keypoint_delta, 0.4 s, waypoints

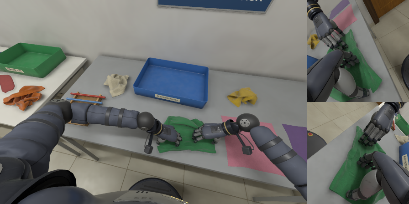R 261 625 230, 0 100 0, -99 0 12, 76, tips 15 1 125, 21 93 125, 4 93 125, -12 94 121, -28 92 108. L 72 625 220, 0 100 0, -100 0 5, 76, tips 15 -1 125, 21 -92 126, 4 -92 125, -12 -92 122, -27 -91 108. Base. Head 10 52. Camera 642, 0 79 61, 100 0 0

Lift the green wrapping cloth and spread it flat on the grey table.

R500504500496500501505500500t500500500i500501500m500500500r500500500l500502500 L500507499496500501505500501t500500500i500500500m500500500r500501500l499497499 B500500500 E500500
